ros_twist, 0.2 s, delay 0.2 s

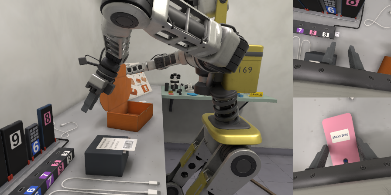R 556 -528 27, 37 5 -93, 14 -99 0, 70. L 461 141 169, 49 5 -87, -3 -100 -8, 32. Base. Camera 220 749 354, 6 -97 -23, -100 -7 2

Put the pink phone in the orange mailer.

right_twist: {linear: {x: 0.000, y: 0.000, z: 0.020}, angular: {x: 0.00, y: 0.00, z: 0.00}}
right_gripper: {position: 0.064}
left_twist: {linear: {x: 0.000, y: 0.000, z: 0.000}, angular: {x: 0.00, y: 0.00, z: 0.00}}
left_gripper: {position: 0.032}
cmd_vel: {linear: {x: 0.000, y: 0.000}, angular: {z: 0.00}}
